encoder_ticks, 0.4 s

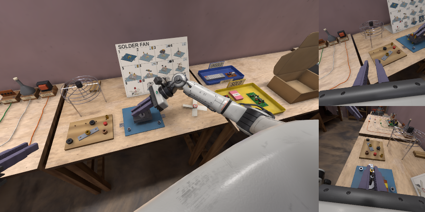R joints 31 38 -32 83 -85 64 -64, 541 -134 80, 23 79 -56, 96 -28 0, 12. L joints 58 78 -81 120 50 -22 -152, 523 246 146, 69 -44 -57, -54 -84 0, 24. Torso joints 378. Base. Head -30 48. Camera 138 -39 565, 58 -34 -74, -50 -87 0
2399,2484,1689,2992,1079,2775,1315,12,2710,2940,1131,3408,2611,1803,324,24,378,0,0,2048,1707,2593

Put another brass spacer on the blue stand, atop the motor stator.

2391,2480,1688,2985,1078,2765,1306,9,2710,2940,1131,3408,2612,1803,324,24,377,0,0,2048,1706,2593
